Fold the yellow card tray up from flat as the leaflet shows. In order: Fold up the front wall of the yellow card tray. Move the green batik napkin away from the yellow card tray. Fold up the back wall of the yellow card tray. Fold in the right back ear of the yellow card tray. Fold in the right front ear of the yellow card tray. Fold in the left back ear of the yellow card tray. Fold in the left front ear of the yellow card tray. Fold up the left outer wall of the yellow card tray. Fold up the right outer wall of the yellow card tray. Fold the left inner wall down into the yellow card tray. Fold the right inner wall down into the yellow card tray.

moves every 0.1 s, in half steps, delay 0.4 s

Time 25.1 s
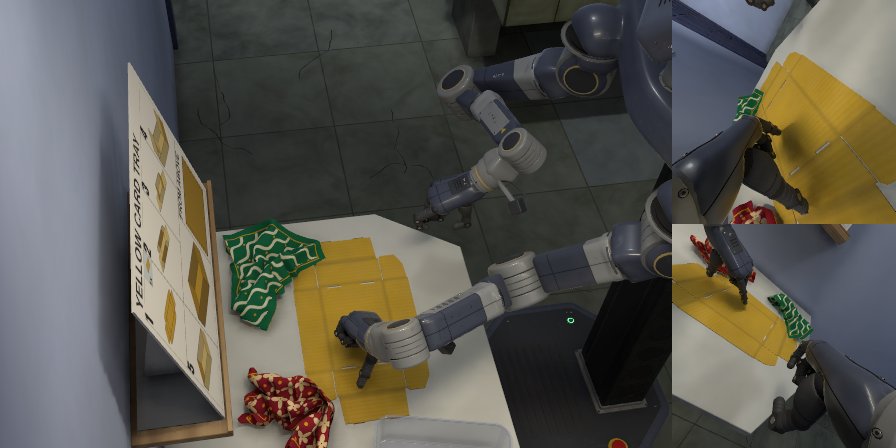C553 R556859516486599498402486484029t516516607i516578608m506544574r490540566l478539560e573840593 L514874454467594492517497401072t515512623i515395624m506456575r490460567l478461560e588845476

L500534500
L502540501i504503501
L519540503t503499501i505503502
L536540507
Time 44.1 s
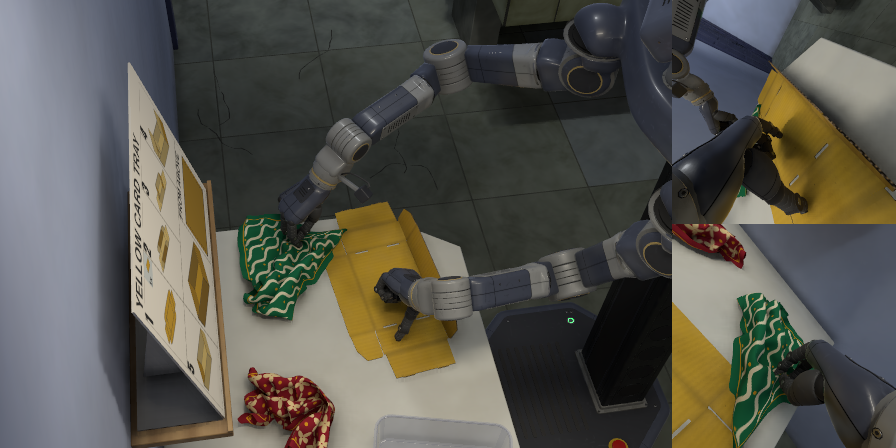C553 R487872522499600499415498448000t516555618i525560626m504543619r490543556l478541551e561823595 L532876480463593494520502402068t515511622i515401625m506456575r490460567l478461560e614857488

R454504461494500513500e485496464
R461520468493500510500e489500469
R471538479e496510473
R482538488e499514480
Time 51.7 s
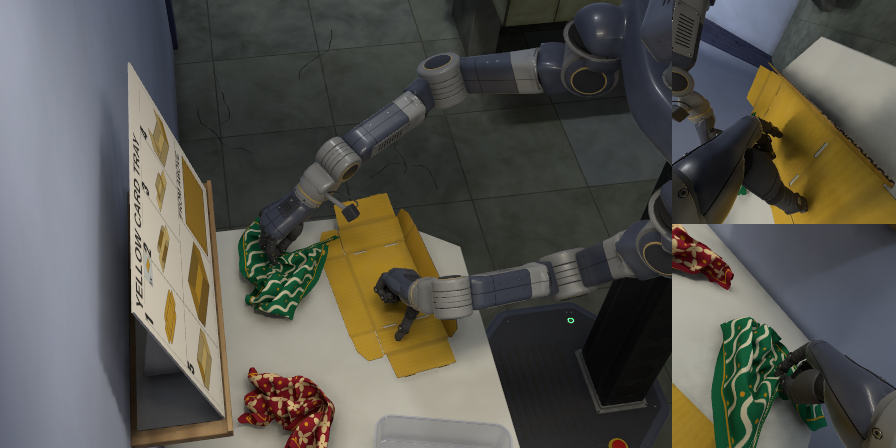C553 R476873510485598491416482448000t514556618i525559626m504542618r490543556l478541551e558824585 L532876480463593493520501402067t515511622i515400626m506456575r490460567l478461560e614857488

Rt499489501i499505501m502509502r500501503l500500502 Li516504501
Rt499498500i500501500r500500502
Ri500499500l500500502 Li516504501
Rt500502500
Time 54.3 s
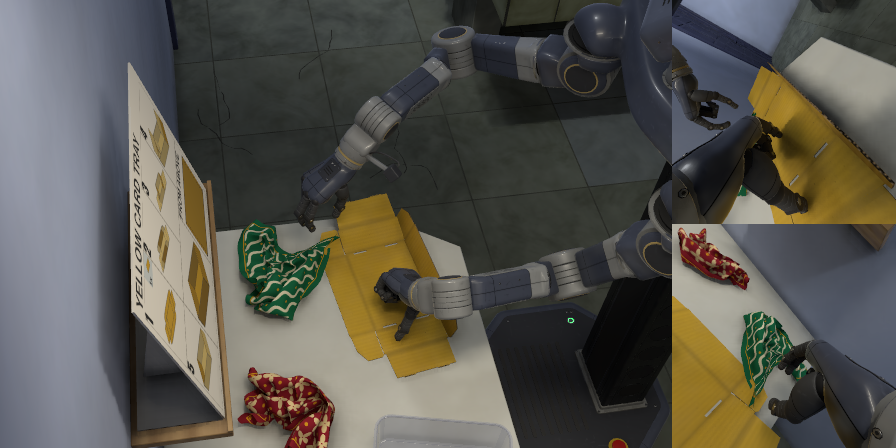C553 R498859523494600497415493448045t515517624i524577626m507577626r490540566l479539560e566821603 L532876480463593494520501402068t515511622i515400625m506456575r490460567l478461560e614857488

hold
hold
Li515509503
Li515510503
hold
hold
Li515509502
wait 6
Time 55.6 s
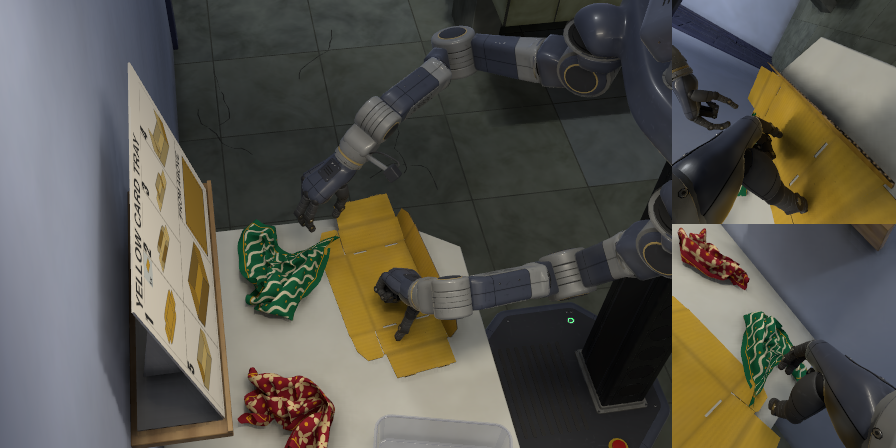C553 R498859523494600497415493448045t515517624i524577626m507577626r490540566l479539560e566821603 L532876480463593494520501402068t515511622i515400625m506456575r490460567l478461560e614857488

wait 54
R498506499501484498500t500503500i500498500m500497500
R499510497502468497500t500506500i500495500m500494500
R499510497504464498500i500495500
R502510497504464498500t500505500i500495500m500495500
R502510497504462498500t501508498i500496499m499496498r500500499l500500499
R501512498504462498500t500501500i500498500m500498500r499500500l500499500
R501512498504464498500t501507499i500496499m500496499r500500499l500500499
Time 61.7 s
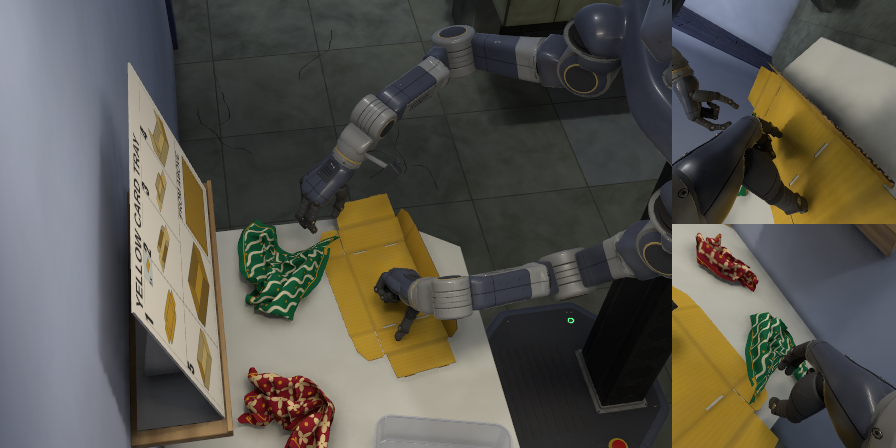C553 R498860523495600497422494438040t515520624i524575626m507574626r490540566l479539560e566821604 L532876480463593494520501402068t515511622i515400625m506456575r490460567l478461560e614857488

R501510498504464498500t500497501i500501501m500501501r500500501l500500501
R502510497504462498500i500501500m500501500e488494485
R501510498504462498500i500501500e488492485
R501512498504464498500e488494482
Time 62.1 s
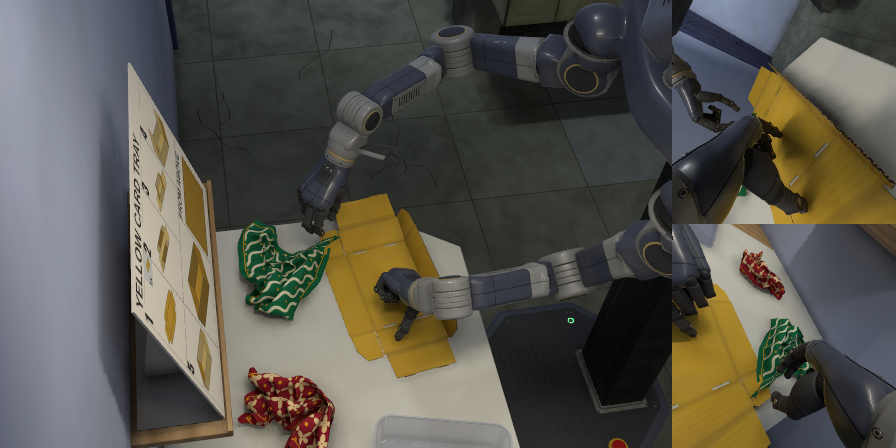C553 R499862522497600499442497419027t515527623i524569625m506569625r490540566l479539559e565820602 L532876480463593494520502402068t515511622i515400625m506456575r490460567l478461560e614857488

R501512498504464498500r500500499
R501510498504464498500
R499510497502464497500
R499512497502462497500
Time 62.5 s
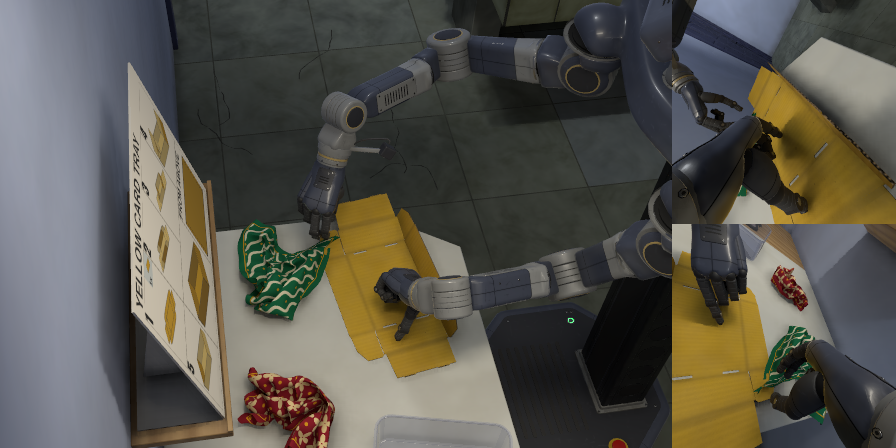C553 R500864522499600501467501406030t515525624i524569625m506569625r490540567l479539560e562819599 L532876480463593494520502402068t515511622i515400625m506456575r490460567l478461560e614857488

R501514498504464498500
R501522498503472499500
R501532498503480499500
R501538498
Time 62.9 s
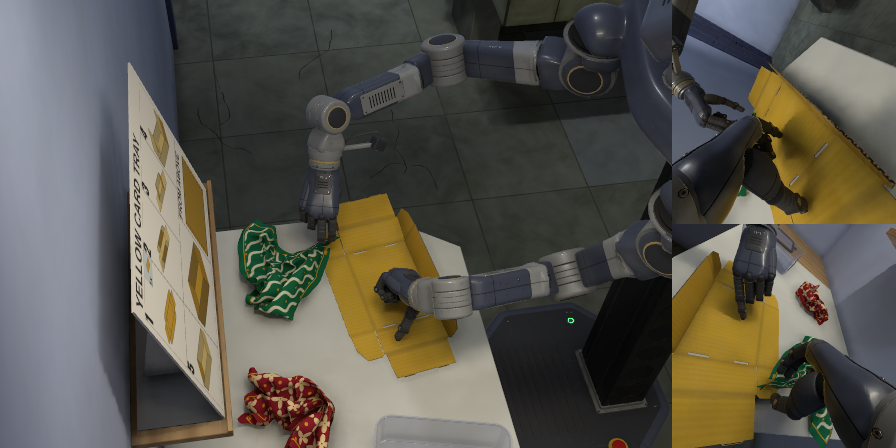C553 R501866522500600503493503400030t515524624i524569625m506569625r490540566l479539560e559819593 L532876480463593494520502402068t515511622i515400625m506456575r490460567l478461560e614857488

R498536499
R497524501500500500500
R498508499
hold
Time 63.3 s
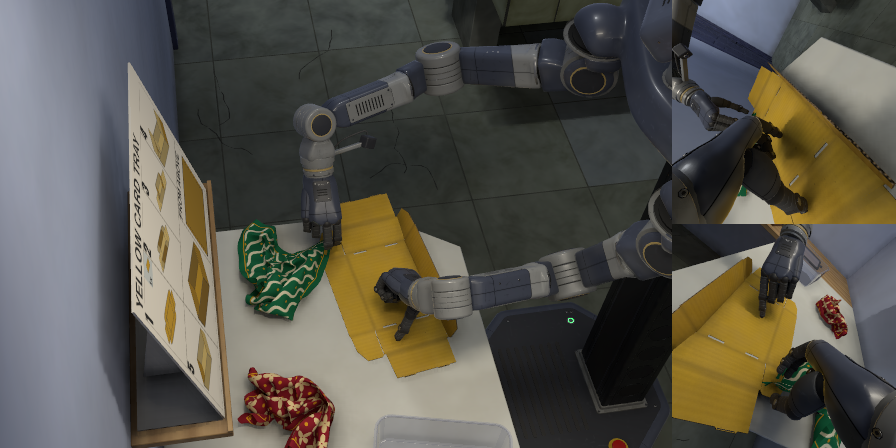C553 R501870522500600505516505401030t515524624i524569625m506569625r490540566l479539560e556818587 L532876480463593494520501402068t515511622i515400625m506456575r490460567l478461560e614857488

Rt500505500i500497500m500496500
Ri500496500
Rt500505500m500495500
Rt500505500i500496500m500495500
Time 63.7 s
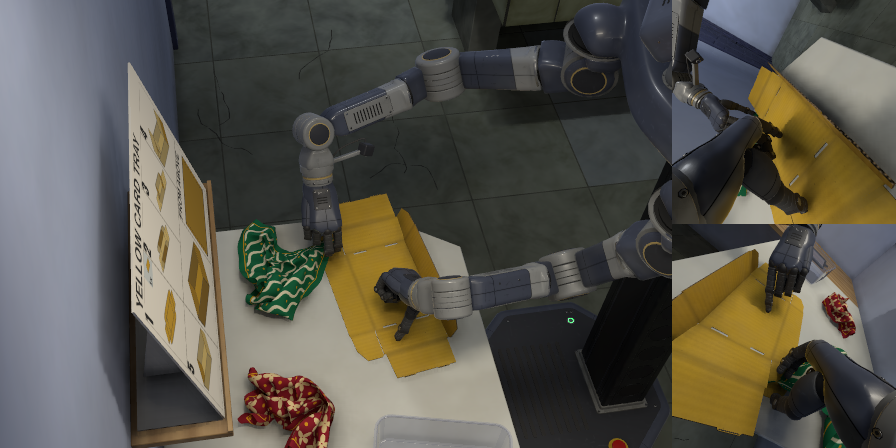C553 R501875522500600505517505402030t515524624i524569625m506569625r490540566l479539560e557820586 L532876480463593494520502402068t515511622i515400625m506456575r490460567l478461560e614857488

Ri500496500m500495500
Rt500504500i500496500m500495500
Rt500504500i500496500m500495500
Rt499505500i500496500m500495500
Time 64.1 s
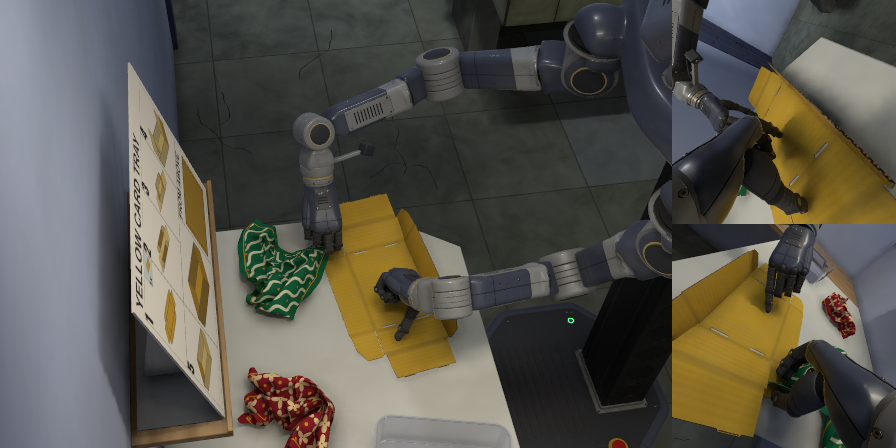C553 R501875522500600505517505402022t515529624i524566625m506565625r490540566l479539560e557820586 L532876480463593494520502402068t515511622i515400625m506456575r490460567l478461560e614857488

Rt499505500i500496500m500495500
Rt500505500i500496500m500495500
Rt500505500i500496500m500495500
Rt500505500i500496500m500495500
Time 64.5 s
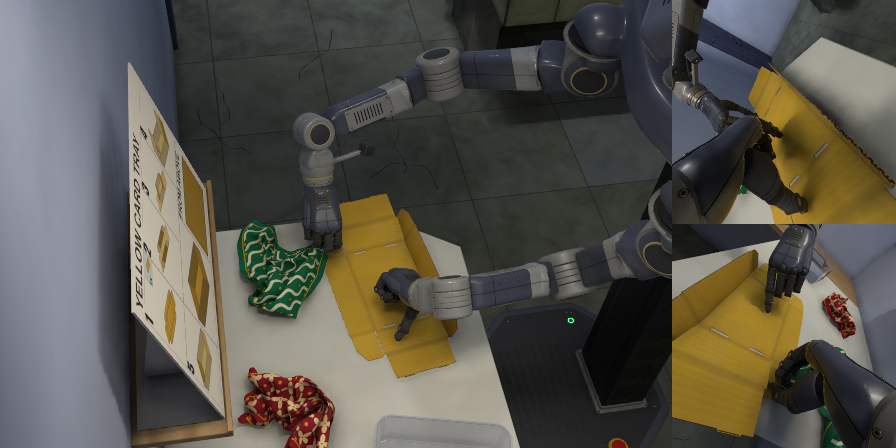C553 R501875522500600505517505402010t516534625i524560625m506558625r490540566l479539560e557820586 L532876480463593494520502402068t515511622i515400625m506456575r490460567l478461560e614857488

Rt500506500i500495500m500495500
Rt500507499i500495500m500494499
Rt500503499i500494500
Ri499492498m499497498
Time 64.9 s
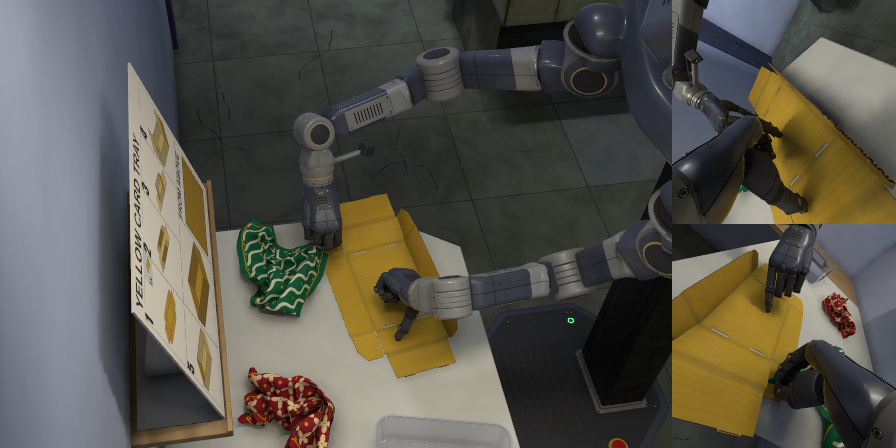C553 R501875522500600505517505402000t515539625i524556625m507553625r490540566l479539560e557820586 L532876480463593494520502402068t515511622i515400625m506456575r490460567l478461560e614857488

Rt500513496i498494498m499493497l500500499
Rt502528489i496490495m498487493r500500498l500500497
Rt504541481i495486493m497481489r500500497l501500497
Rt505544478i495483491m497480487r500500497
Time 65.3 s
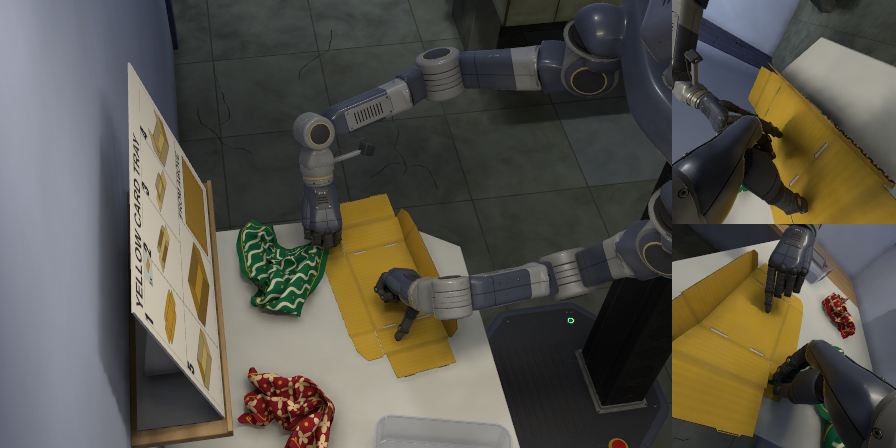C553 R501875522499600505517505402000t516538626i525554627m507552627r490540566l479539560e557820586 L532876480463593494520502402068t515511622i515400625m506456575r490460567l478461560e614857488

Rm497480487r500500497l501501497
R497504501t506545478i495487493m497479487r500500497
R496504502m497478487r500500497
R492502512r500500497l500500498e498492506
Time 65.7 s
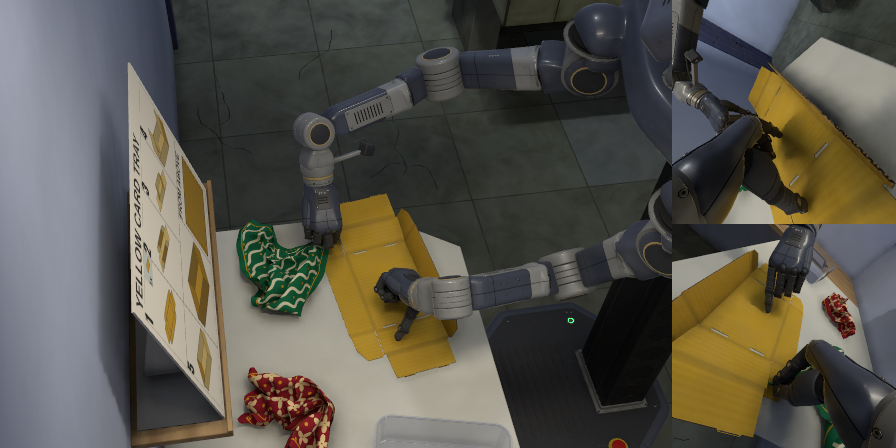C553 R502875522500600505517505402000t515536626i524549625m507551627r490540564l479539558e557820586 L532876480463593494520502402068t515511622i515400625m506456575r490460567l478461560e614857488

R490498520i496486493l500500498
R488498526r500501497l500501498
R487500527l500501498
R487500527
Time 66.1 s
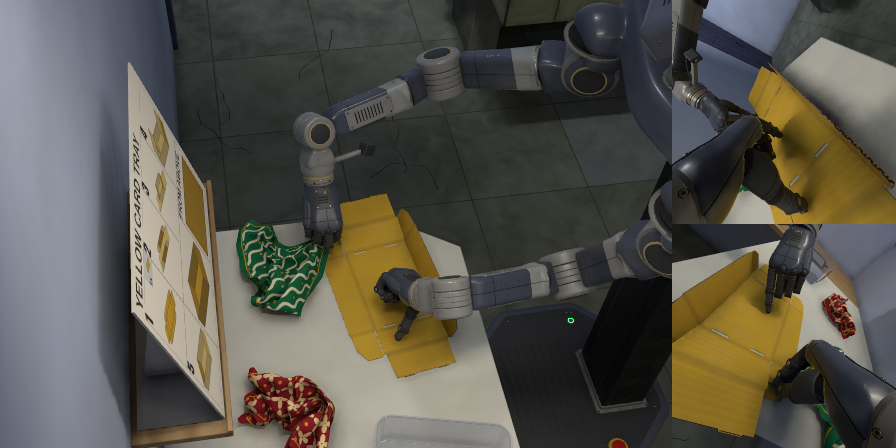C553 R502875522500600505517505402000t512539626i522547624m507552627r490540561l479540555e557820586 L532876480463593494520502402068t515511622i515400625m506456575r490460567l478461560e614857488

R490500527r500501499l500501499
R490500527l500501499
R491500525r499501499
R491500525r499501499
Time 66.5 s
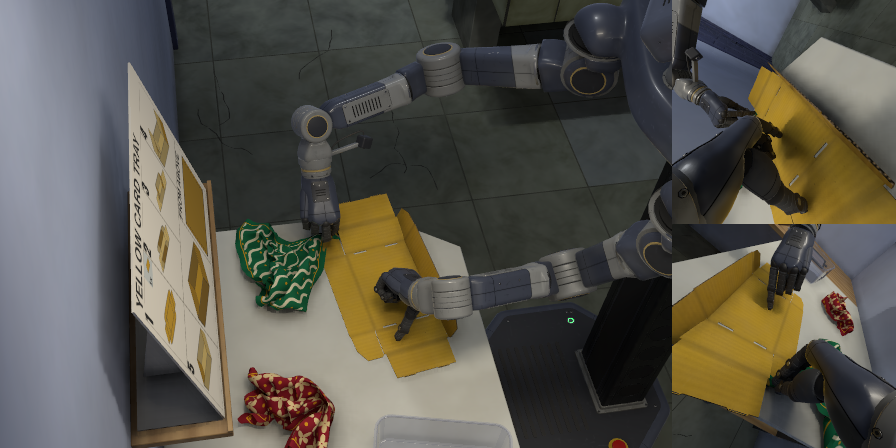C553 R500874526500600505517505402000t514541626i524547625m507552627r490541558l479541552e557819588 L532876480463593494520502402068t515511622i515400625m506456575r490460567l478461560e614857488

R492502523r500502499
R494502513
Rr500501500
hold
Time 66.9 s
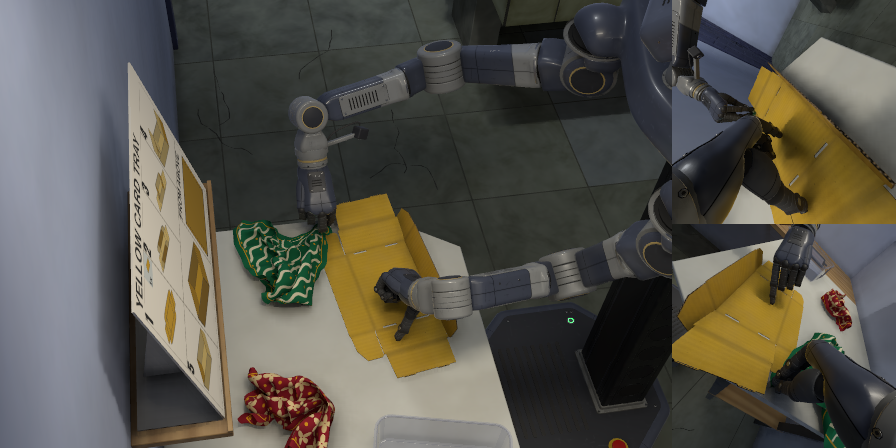C553 R498873533499600505517505402000t514542625i524547624m507552627r490542556l478542551e558819590 L532876480463593494520502402068t515511622i515400625m506456575r490460567l478461560e614857488

hold
hold
hold
hold
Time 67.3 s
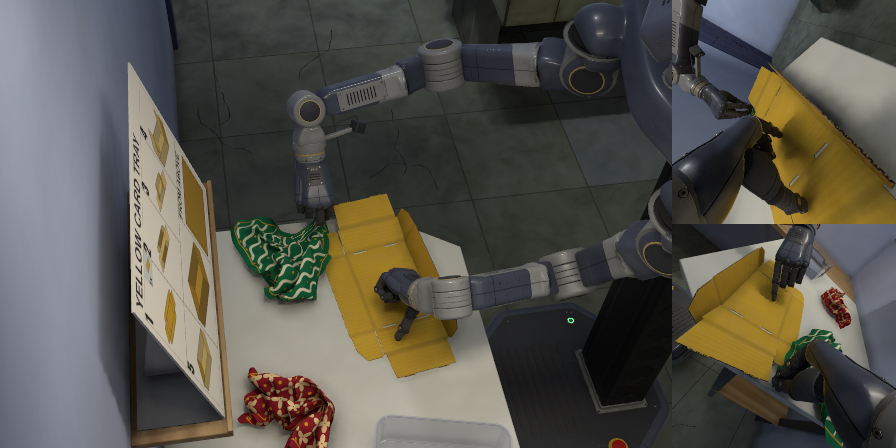C553 R497873536500600505517505402000t515544625i524547625m506551627r490543556l478542551e558818591 L532876480463593494520502402068t515511622i515400625m506456575r490460567l478461560e614857488

hold
hold
hold
hold
hold
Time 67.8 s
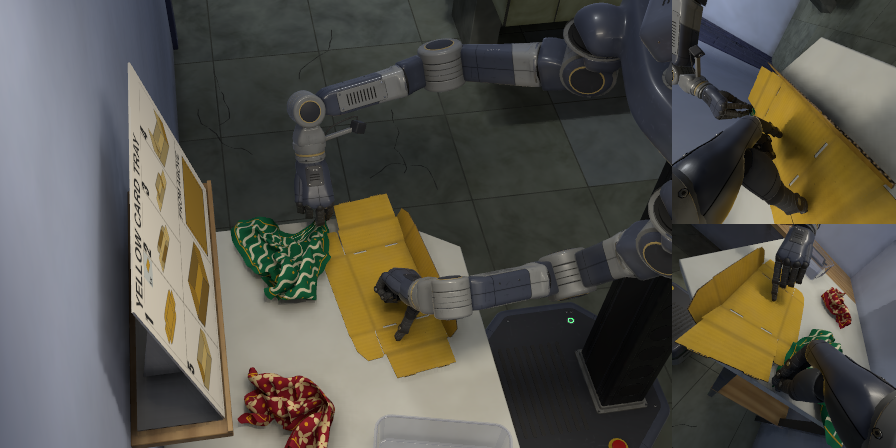C553 R497873535500600505517505402000t515544625i524547625m506551627r490543556l478542551e558818590 L532876480463593494520502402068t515511622i515400625m506456575r490460567l478461560e614857488

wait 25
R487480494500508500500
R476458489498518499500
R469456478497522501500e485474493
R464470467497520501500t505536480
R460484462498520499500t504531482
R456492457498522499500i494486492
R457496456497522501500
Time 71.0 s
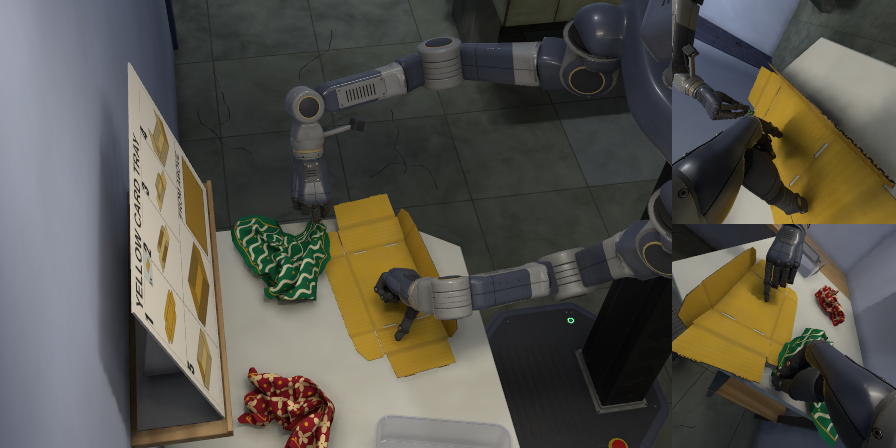C553 R495869535500600505510505401000t515545625i525548625m506549626r490543556l478542551e557817590 L532876480463593494520502402068t515511622i515400625m506456575r490460567l478461560e614857488

R459500457497520501500t499493501i499503501m500504500r500499502l501499502
R459508457499520502500r500498505l501498505
R461518458499520502500t500495501i499500500m500502500r500498507l501498506
R469534468499520502500t502514494i497490496m500493496r500499504l500499504
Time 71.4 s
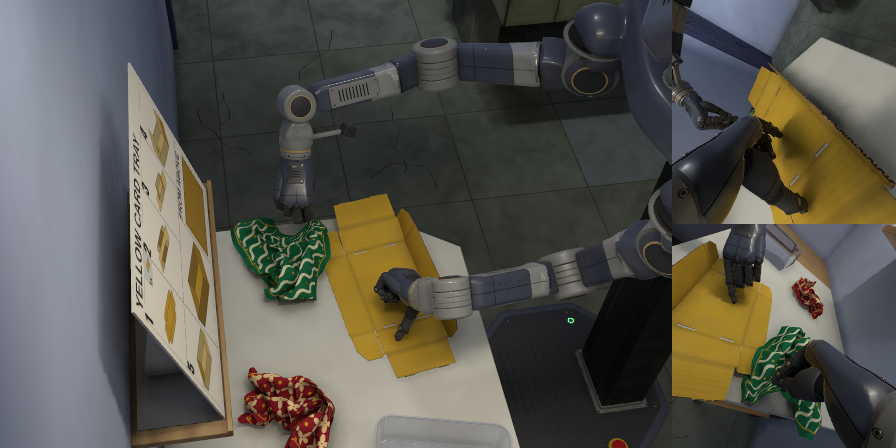C553 R487864527501600503494503400000t516550623i525548625m506547625r490543556l478542551e553812583 L532876480463593494520502402068t515511622i515400625m506456575r490460567l478461560e614857488

R478544479497520501500t503520490i496487494m499490494r499500500l500500499
R489534491t502516492i496489495m499492495r500500497
R495512497499504502500t500507497i497495498m499496498
R498502499t503530483i494483492m497482490r500501498l500501498
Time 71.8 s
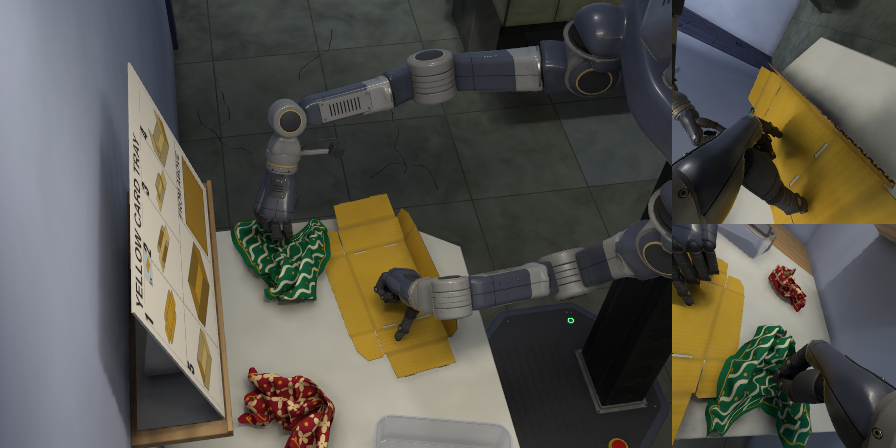C553 R479865517501600501479502402000t515549623i524551626m506549625r490541561l479540555e550810571 L532876480463593494520502402068t515511622i515400625m506456575r490460567l478461560e614857488

Rm499482490r500501498
Rr500501498l501501498
Rr500501498l500501498
Rr500501498
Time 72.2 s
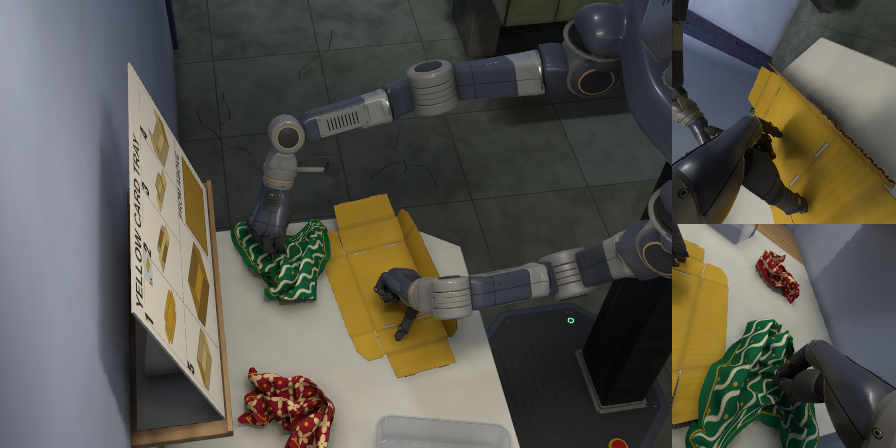C553 R476871514501600500470500405000t515550622i524549625m505548624r490541560l478540554e551813568 L532876480463593494520502402068t515511622i515400625m506456575r490460567l478461560e614857488

hold
hold
hold
hold
hold
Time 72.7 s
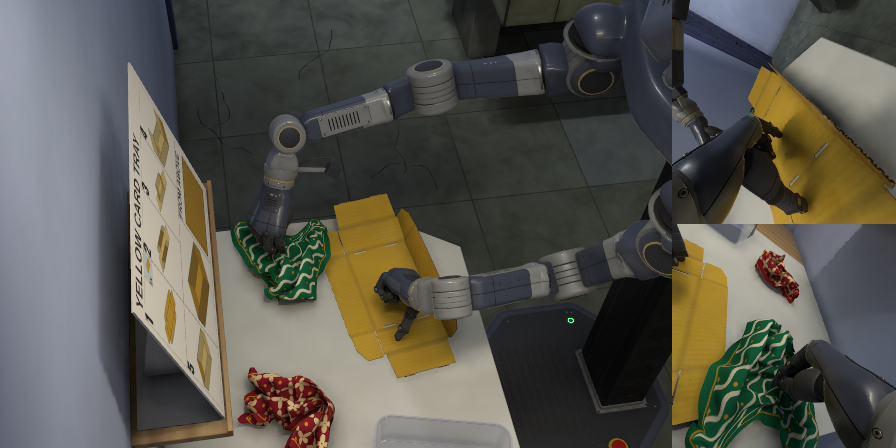C553 R476871514500600500470500405000t515551623i524549625m506547625r490543556l478542551e551813568 L532876480463593494520502402068t515511622i515400625m506456575r490460567l478461560e614857488

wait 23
R498484496500512500500i495484492
R500466493501524498500t502516491i498493496m500494494r500500501l501499501e503492543
R502462489501530498500t500485502i501513501m501519502r500500504l501498503e504486545
R506470483500534500500t499464503i500532501m502536503r500499506l501497506
R509480475500536500500t499460503i499531500m501531502r500499504l500499506
R512490467500536500500t499466501i499521499m499520499r500499503
R512498463500534500500i499509499m498508498r500500502l500500503
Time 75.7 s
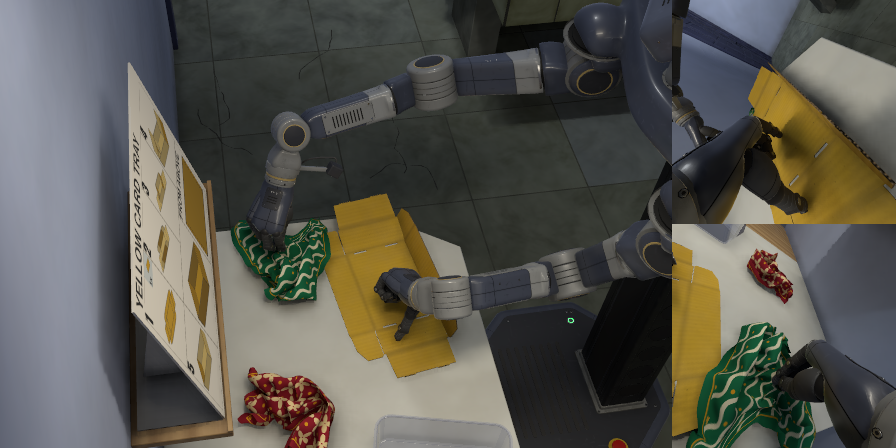C553 R476867513501600500462501408000t516551622i525549625m506548625r490543557l478541552e551812573 L532876480463593494520502402068t515511622i515400625m506456575r490460567l478461560e614857488

R513506465500534500500r500500502
R511518472500536500500r500500502e496490495
R507530478500534500500e497494491
R504542486500526500500r500499501e497506486
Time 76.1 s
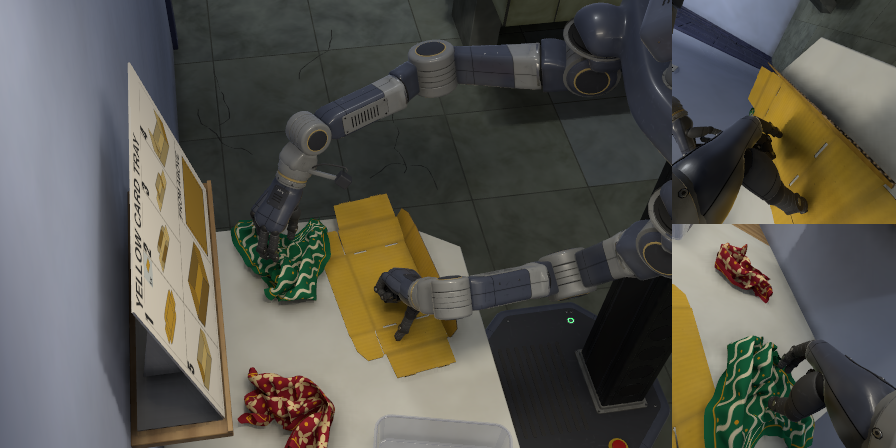C553 R478862508501600500439501421050t516515625i524581626m508580626r490542562l478539558e551810579 L532876480463593494520502402068t515511622i515400625m506456575r490460567l478461560e614857488

R503550492498520499500r500499501e500516488 Li514509503
R499548497
R497540501500504500500 Li514509502
R497524501r500500501 Li514508502
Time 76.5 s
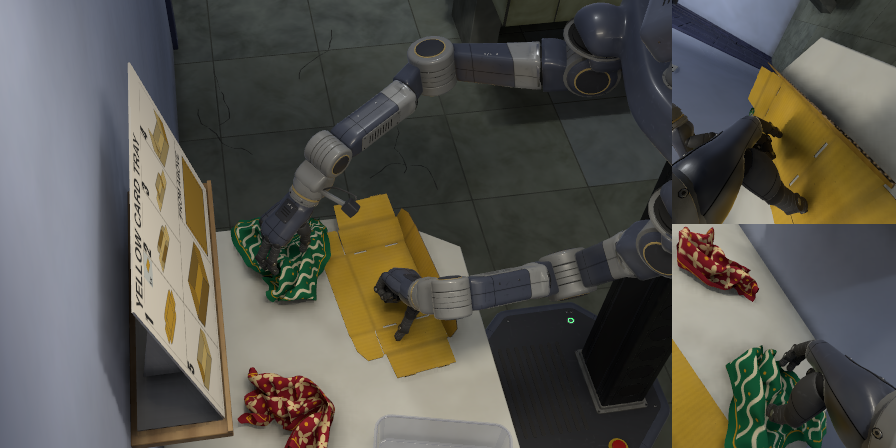C553 R481866502500600501421500439060t515509624i524584625m506584625r490541565l478539560e551808578 L532876480463593494520502402068t515511622i515400625m506456575r490460567l478461560e614857488

R498508499 Li514507502
Li514506502
Rt500505500i500496500m500496500
Rt500513500i500488500m500488500
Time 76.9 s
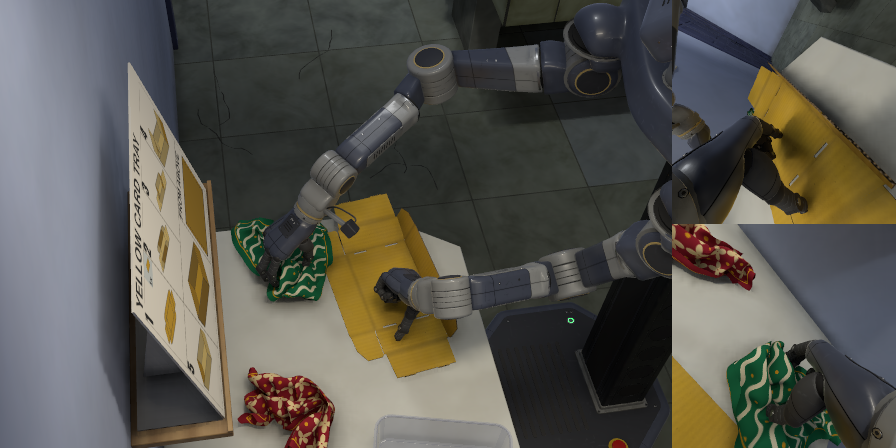C553 R482875501501600500416500446060t515509624i524584625m506584625r490540565l478539560e551812576 L532876480463593494520501402068t515511622i515401626m506456575r490460567l478461560e614857488

Rt500506500i500495500m500495500 Li515505501
Rt500504500i500495500m500495500
Rt500503500i500495500m500495500 Li515504501
Rm500495500
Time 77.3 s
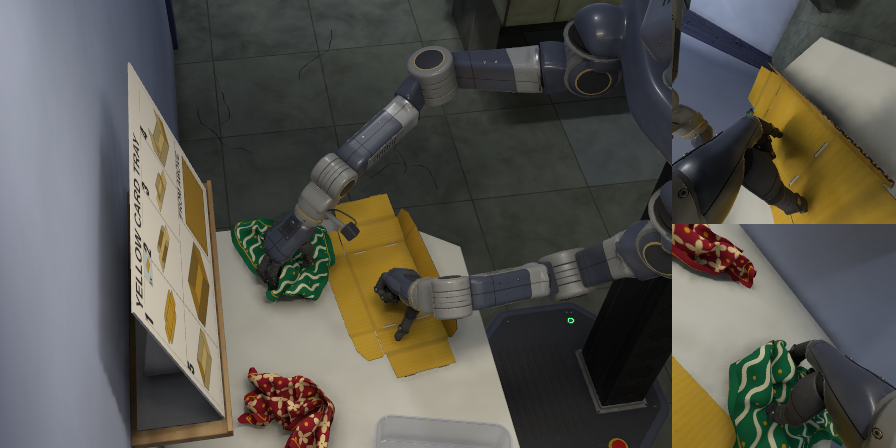C553 R481876501500600500416500446052t515513624i524580625m506580625r490540566l478539560e551813576 L532876480463593494520501402068t514511622i515400626m506456575r490460567l478461560e614857488

Ri500494500m500495500 Li515505502
Rt500504500i500494500m500495500 Li514506502
Rt500504500i500494500m500495500
Rt500504500i500494500m500495500 Li514507502
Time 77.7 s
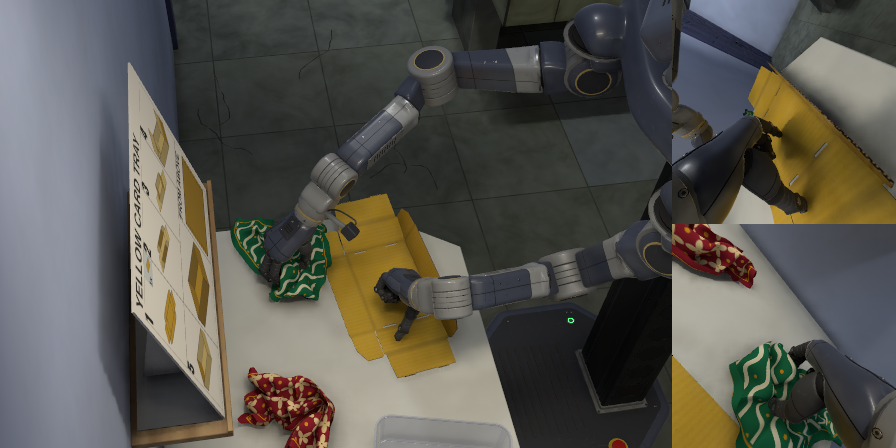C553 R482876501500600500416500446040t515518624i524573626m506574625r490540566l478539560e551813576 L532876480463593494520501402068t514511622i516399625m506456575r490460567l478461560e614857488

Rt500504500i500494500m500495500
Rt500504500i500494500m500495500
Rt500504500i500494500m500495500
Rt500505500i500494500m500495500 Li514508502
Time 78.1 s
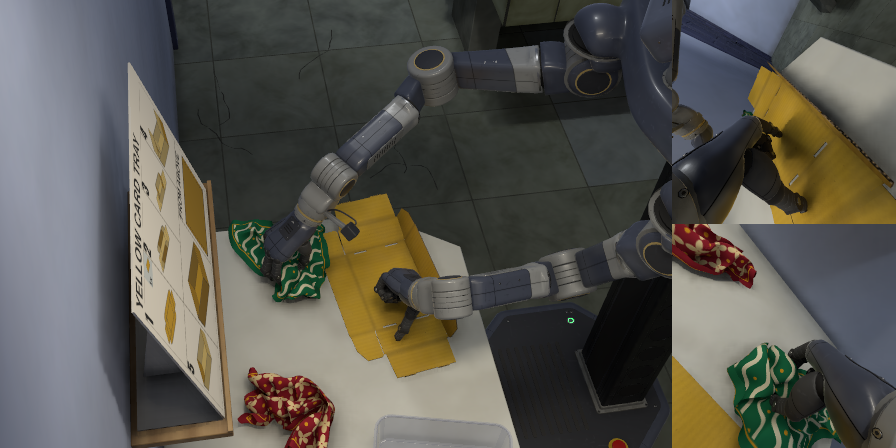C553 R482876501500600500416500446030t515522624i524566626m506568625r490540566l478539560e551813576 L532876480463593494520501402068t514511622i516399625m506456575r490460567l478461560e614857488

Rt500505500i500494500m500495500
Rt500505500i500494500m500495500
Rt500505500i500493500m500495500 Li514509503
Rt500505500i500493499m500495500
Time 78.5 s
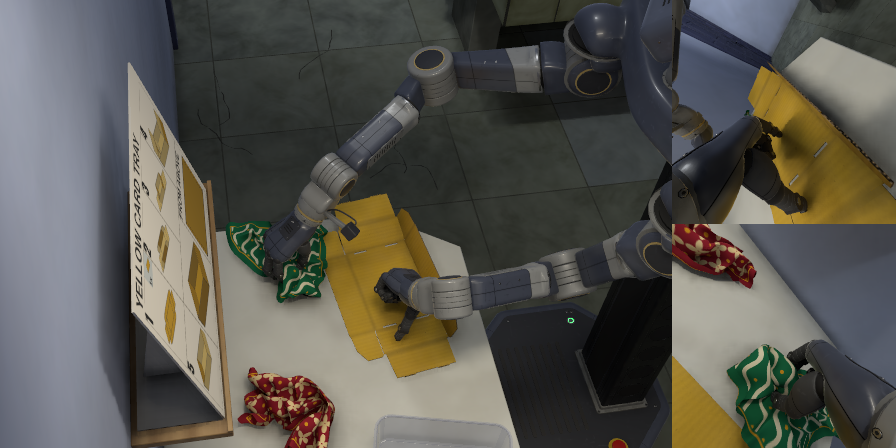C553 R482876501500600500416500446019t515527624i524559626m506562625r490540566l478539560e551813576 L532876480463593494520501402068t514511622i516399625m506456575r490460567l478461560e614857488

Rt500505500i499493499m500495500 Li513510503
Rt500505500m500494500
Rt500506500m500494500 Li513508502
Rt500507499m500494499 Li514508502
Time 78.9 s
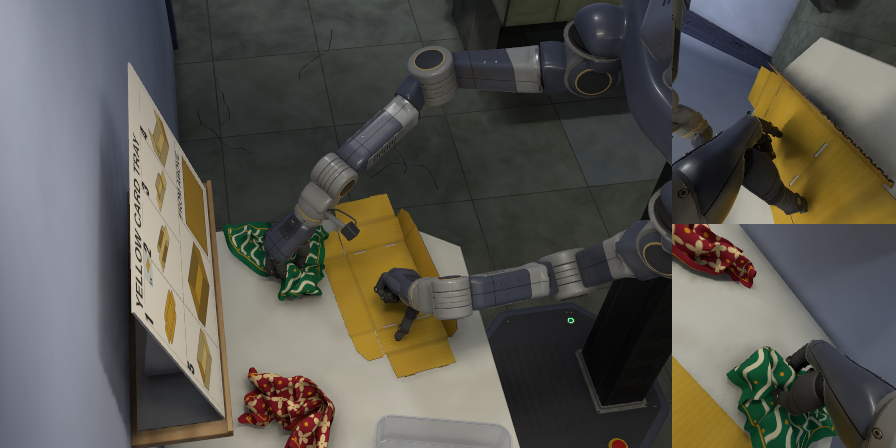C553 R482876501500600500416500446007t515532624i524552626m506556626r490540566l478539560e551813576 L532876480463593494520501402068t514511622i516400625m506456575r490460567l478461560e614857488

Rt501512496i498495498m500495497r500500499l501500499 Li514507502
Rt502526490i496488495m499488493r500500497l501501498 Li514507502
Rt504538481i494482491m498482488l501500497
Rt505540480i493482491r500500497 Li514506502
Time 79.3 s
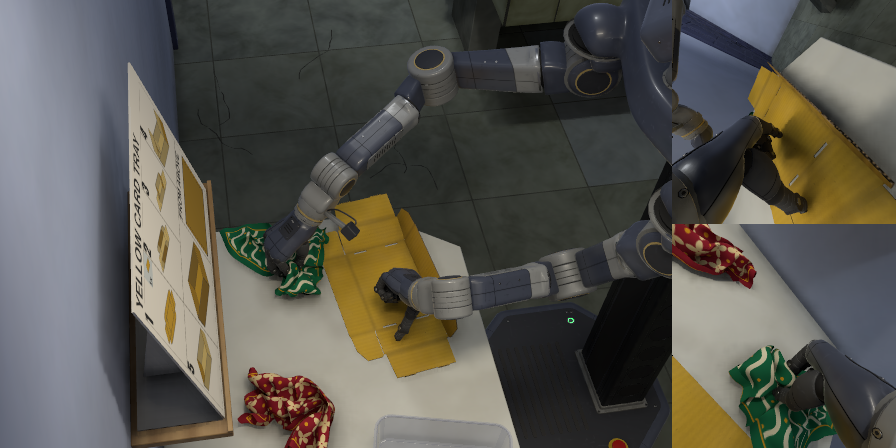C553 R482876501500600500416500446000t515534625i524548625m506550627r490540566l478539560e551812576 L532876480463593494520501402068t514511622i515400625m506456575r490460567l478461560e614857488

Ri492483491r500500497l500500497
Rr500500497
Rr500500497l501501498
Rr500500497l501501498
Rl500501498 Li514505501
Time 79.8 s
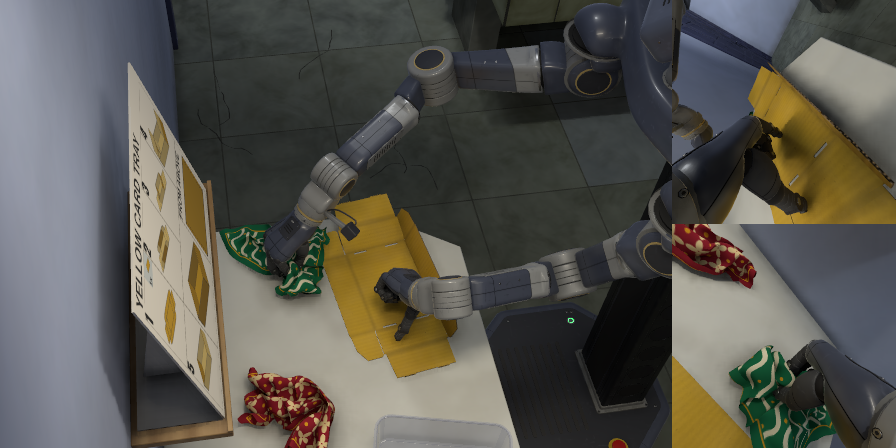C553 R482876501500600500416500446000t515535625i524548625m506550626r490540563l479539557e551812576 L532876480463593494520501402068t514511622i516400625m506456575r490460567l478461560e614857488

Rr500501497l500500498
Rl500500498 Li514504501
Rl500501498 Li514505502
Rr499501499 Li514506502
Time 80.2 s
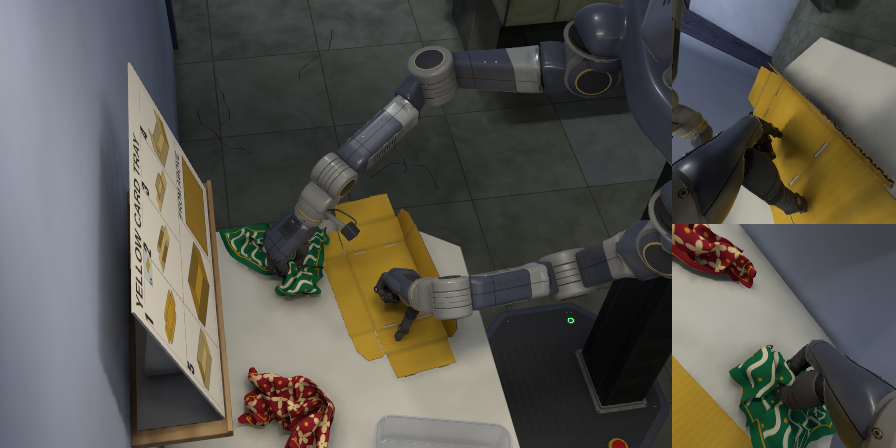C553 R482876501500600500416500446000t516536625i525548625m506550626r490540559l479540554e551812576 L532876480463593494520501402068t514511622i515400625m506456575r490460567l478461560e614857488

hold
Rr499501499 Li514507502
Rr500502499 Li513507502
R496500499 Li513508503
R484482495499506502500
R471466486498512503500 Li513509503
R461468479497514505500 Li513508502
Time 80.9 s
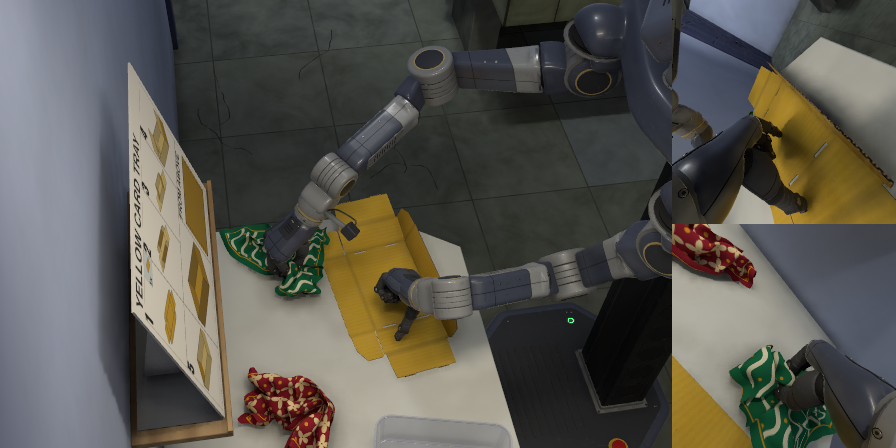C553 R482876501500600500416500446000t516536625i525548625m506550626r490542556l478541551e551812576 L532876480463593494520501402068t514511622i516399625m506456575r490460567l478461560e614857488

R455482473498514506500 Li513506502
R452492471498514506500 Li514505501
R451500468498516506500 Li514504501
R452510467498516506500 Li514504501
